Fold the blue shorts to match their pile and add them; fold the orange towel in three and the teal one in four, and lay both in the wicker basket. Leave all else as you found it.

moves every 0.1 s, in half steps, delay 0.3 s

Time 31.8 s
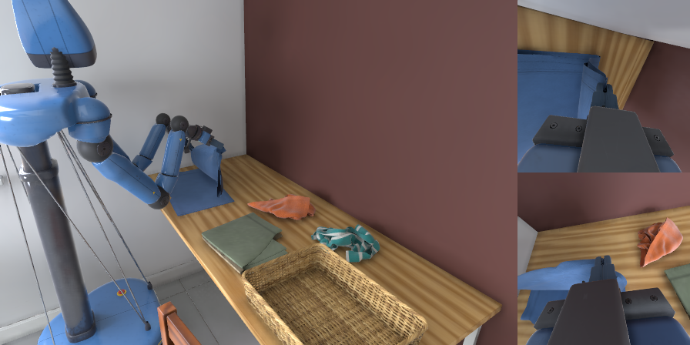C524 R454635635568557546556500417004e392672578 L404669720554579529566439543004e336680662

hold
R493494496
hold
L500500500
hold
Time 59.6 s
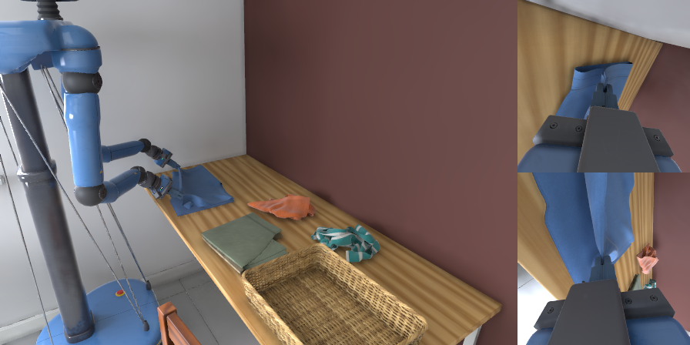C524 R409690616569562538557421524004e357635517 L386693709565567535556426537004e304636624

hold
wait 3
R499502498501500498500 L498502499503500497500
R497506497503500497500 L498506499504500495500
R493510494504500495500 L497508497504500493500
R491512493504500493500 L495510496505500491500
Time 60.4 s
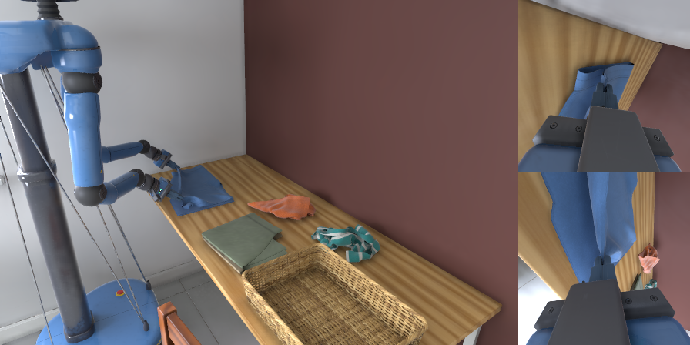C524 R408692616569561538557421523004e357635517 L386693709565567536556426537004e304636623

R492514492505500491500 L495512496505500491500
R494514492504500493500 L494510498505500491500
R495512495504500495500 L494508498504500493500
R497508495502502494510 L496506499504498495500
R497502495
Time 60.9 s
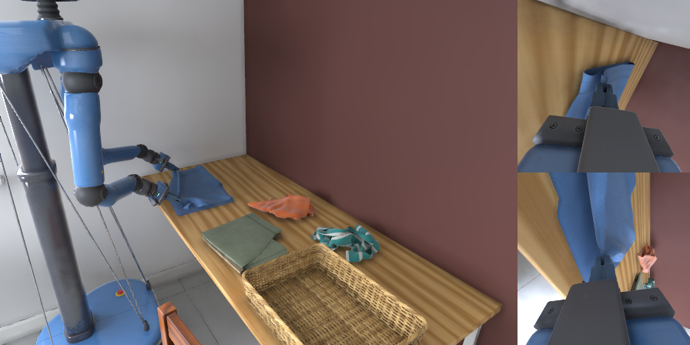C524 R407695614573555540552417520004e358634516 L385696708570561538550421534004e303636622

R499494498500500500520 L500500500502500499500
R499492498
R495490496500500500508
R486492492499500504500
R477496487496500505500
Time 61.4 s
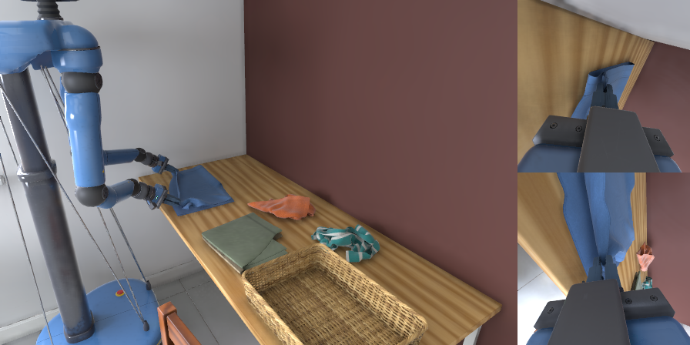C524 R406696613574553541550415519023e358634515 L384697708572557540547418532004e302636621

R473494486496500507500
R482496491
hold
R499498502500500500503
hold
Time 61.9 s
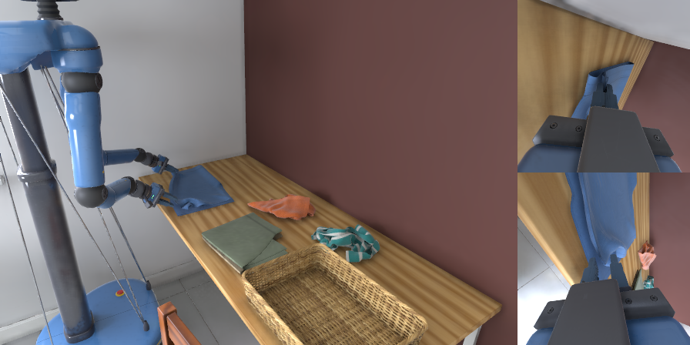C524 R401694611572557540553418521025e359634512 L384697708572557540547418532004e302636621

R500500500
hold
hold
hold
R502494499495498505500
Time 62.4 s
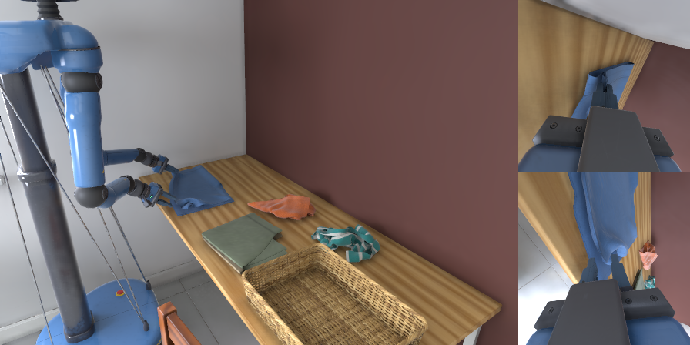C524 R401694610572557539553418521028e360634512 L384697708572557540547418532004e302636621

R505488497488494511500
R506484493483492516500
R508480492478490519503
R508480492476490520500
R510484493476488520504
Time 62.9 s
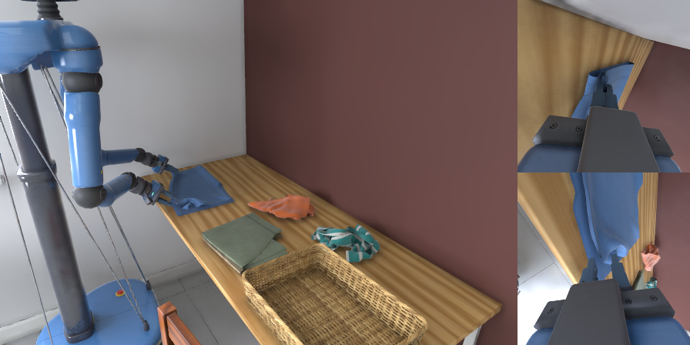C524 R402692610566565537558424530028e358633511 L384697708572557540547418532004e302636621

R512490495476488520500
R512494495478488521500
R514500496480484519500
R518502497481480517500
R521502498482478518500
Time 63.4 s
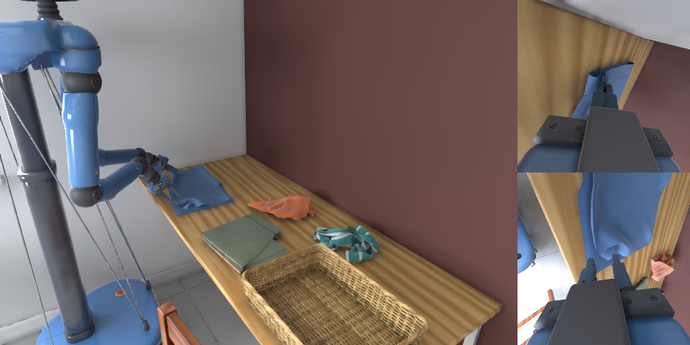C524 R404688608547584526567446552032e353634516 L384697708572557540547418532004e302636621

R525502499482478518500
R527504499482478518500
R527504501482478518500
R527502501482478518500
R525502501482478518500
